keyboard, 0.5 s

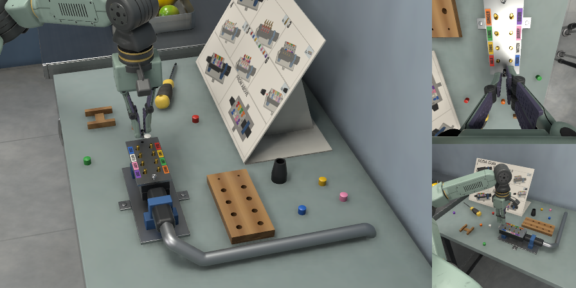R -141 795 1135, 0 100 0, -97 0 -24, 8. Camera 905, 0 60 80, 100 0 0

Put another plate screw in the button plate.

> f3 x2
